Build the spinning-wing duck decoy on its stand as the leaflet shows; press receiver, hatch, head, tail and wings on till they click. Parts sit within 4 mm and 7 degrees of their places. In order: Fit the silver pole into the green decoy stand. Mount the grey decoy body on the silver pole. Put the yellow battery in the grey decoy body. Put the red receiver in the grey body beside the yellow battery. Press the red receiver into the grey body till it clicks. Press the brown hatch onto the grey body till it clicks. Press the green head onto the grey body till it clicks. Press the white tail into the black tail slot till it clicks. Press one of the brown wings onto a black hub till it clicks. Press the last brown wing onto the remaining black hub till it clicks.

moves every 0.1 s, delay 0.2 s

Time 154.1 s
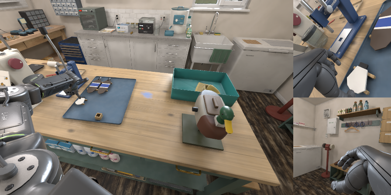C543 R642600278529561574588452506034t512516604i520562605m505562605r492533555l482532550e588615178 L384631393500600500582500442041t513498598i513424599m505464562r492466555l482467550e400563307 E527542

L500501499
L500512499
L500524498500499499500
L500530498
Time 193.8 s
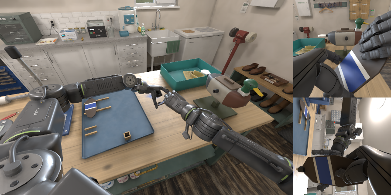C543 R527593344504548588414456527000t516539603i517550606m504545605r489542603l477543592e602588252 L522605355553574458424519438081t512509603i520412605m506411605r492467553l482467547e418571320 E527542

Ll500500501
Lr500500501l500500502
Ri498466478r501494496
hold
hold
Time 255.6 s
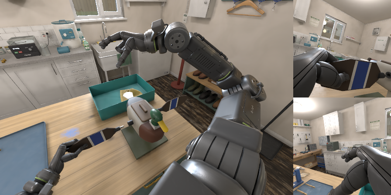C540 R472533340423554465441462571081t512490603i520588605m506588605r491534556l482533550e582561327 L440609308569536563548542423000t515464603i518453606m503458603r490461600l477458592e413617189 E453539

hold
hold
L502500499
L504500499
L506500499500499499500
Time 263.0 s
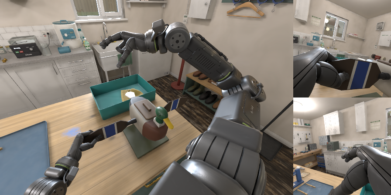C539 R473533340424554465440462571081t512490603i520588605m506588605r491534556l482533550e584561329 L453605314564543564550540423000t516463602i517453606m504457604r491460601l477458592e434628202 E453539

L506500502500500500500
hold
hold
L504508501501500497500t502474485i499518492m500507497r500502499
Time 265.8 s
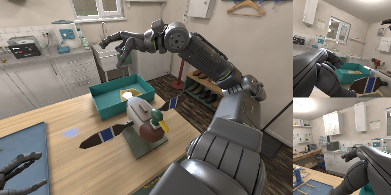C540 R472533340423554465441462571081t512490603i520588605m506588605r491534556l482533550e582561328 L428589279566539565552539424061t512497604i518424605m503425605r489424602l477425592e408605162 E453539

hold
hold
hold
hold
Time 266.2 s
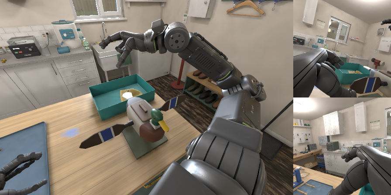C540 R472533340423554465441462571081t512490603i520588605m506588605r491534556l482533550e582561328 L428589279566539565552539424061t512497604i518424605m503425605r489424602l477425592e408605162 E453539

hold
hold
hold
hold
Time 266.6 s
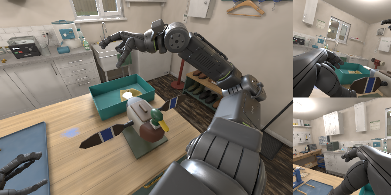C540 R472533340423554465441462571081t512490603i520588605m506588605r491534556l482533550e582561328 L428589279566539565552539424061t512497604i518424605m503425605r489424602l477425592e408605162 E453539

done
